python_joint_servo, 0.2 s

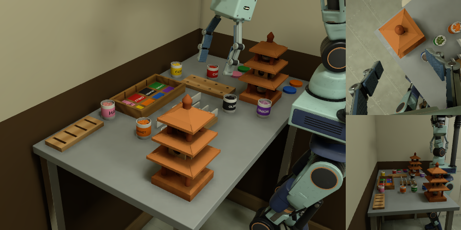R joints -19 14 56 90 -13 67 8, 236 469 357, 9 25 -96, 93 -37 -1, 94. Torso joints 399. Base. Camera -194 1317 748, 47 -72 -51, -83 -56 4
arm.servo_j([-0.333, 0.236, 0.978, 1.571, -0.227, 1.172, 0.145])
arm.gripper.move(0.094)
torso.move(0.399)
base.move(0.000, 0.000, 0.000)

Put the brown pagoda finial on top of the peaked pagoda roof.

arm.servo_j([-0.299, 0.199, 0.987, 1.582, -0.183, 1.194, 0.115])
arm.gripper.move(0.100)
